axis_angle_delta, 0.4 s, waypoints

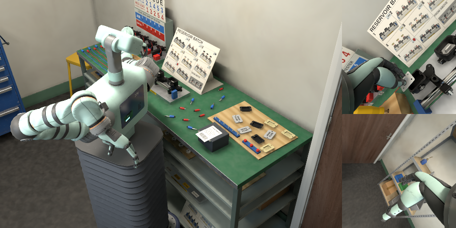R 353 -433 504, 0 0 -100, 100 0 0, 81, tips 13 -10 103, 18 89 104, 3 90 105. L -324 710 149, 0 0 -100, -44 -90 0, 2, tips 13 -33 105, 20 -48 105, 5 -47 106. Base. Camera 899 -1059 1284, -40 69 -60, 88 48 -4

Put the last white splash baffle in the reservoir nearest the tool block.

right position: 0.0 0.0 0.0; rotation: -0.16 0.99 -0.05 0.3
left position: 1.1 0.0 -1.4; rotation: -0.10 0.43 0.90 0.4; gripper: 0.0; thumb: 0.0 -0.2 0.0; index: 0.0 0.1 0.0; middle: 0.0 0.2 0.0
base: 0.0 0.0 0.0
